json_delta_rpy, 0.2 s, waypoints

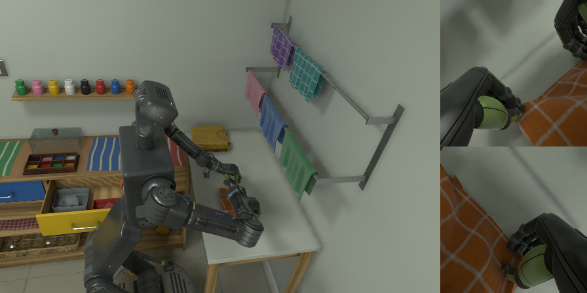R 489 15 187, 2 0 -100, 98 22 2, 23, tips 15 28 124, 21 66 126, 4 66 126, -13 66 122, -28 68 110. L 487 192 220, 43 -17 -88, -82 32 -47, 0, tips 15 -43 124, 23 -47 125, 4 -49 126, -13 -47 122, -27 -49 109. Base. Camera -48 -923 1383, 28 75 -60, 95 -28 10

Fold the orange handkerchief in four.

{"right": {"position": {"x": -0.1, "y": 0.4, "z": -1.5}, "thumb": {"thumb_x": 0.1, "thumb_y": -0.3, "thumb_z": 0.1}, "index": {"index_x": 0.0, "index_y": -0.1, "index_z": 0.0}, "middle": {"middle_x": -0.2, "middle_y": -0.5, "middle_z": 0.2}, "ring": {"ring_x": 0.0, "ring_y": -0.1, "ring_z": 0.0}, "little": {"little_x": 0.1, "little_y": -0.2, "little_z": 0.0}}, "left": {"thumb": {"thumb_x": 2.6, "thumb_y": -21.8, "thumb_z": -9.8}, "index": {"index_x": -3.4, "index_y": 10.4, "index_z": -4.6}, "middle": {"middle_x": 0.7, "middle_y": 7.5, "middle_z": -3.7}, "ring": {"ring_x": 0.0, "ring_y": -0.5, "ring_z": 0.0}, "little": {"little_x": -0.1, "little_y": 0.1, "little_z": 0.0}}}
